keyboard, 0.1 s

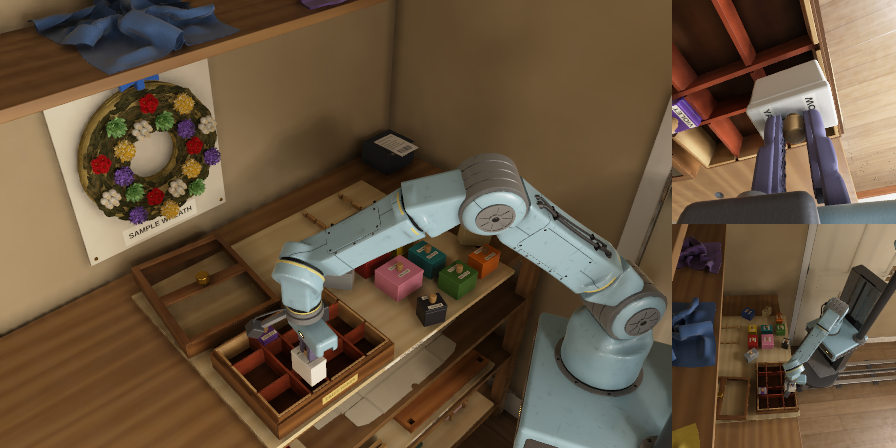R -55 875 779, 1 100 0, 56 -1 -83, 14. Camera 1015, 0 60 80, 100 0 0

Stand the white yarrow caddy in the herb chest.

> d1 f5 x14
